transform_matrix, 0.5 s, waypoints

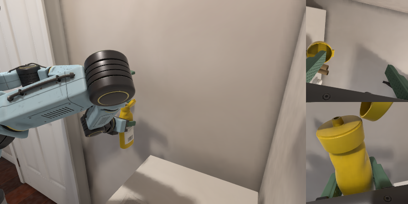R 459 -317 1008, 94 -2 -35, -2 -100 -1, 43. L 439 -349 1178, -3 -98 -17, -1 -17 99, 110. Camera -130 -777 1372, 82 46 -34, 49 -87 0
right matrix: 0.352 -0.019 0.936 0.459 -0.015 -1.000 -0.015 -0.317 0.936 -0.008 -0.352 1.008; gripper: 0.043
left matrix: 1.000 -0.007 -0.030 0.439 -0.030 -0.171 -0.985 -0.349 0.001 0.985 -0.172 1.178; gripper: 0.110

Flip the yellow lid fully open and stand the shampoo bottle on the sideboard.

right matrix: 0.352 -0.019 0.936 0.458 -0.014 -1.000 -0.015 -0.316 0.936 -0.008 -0.352 1.009; gripper: 0.031
left matrix: 1.000 -0.007 -0.027 0.439 -0.028 -0.171 -0.985 -0.364 0.002 0.985 -0.171 1.175
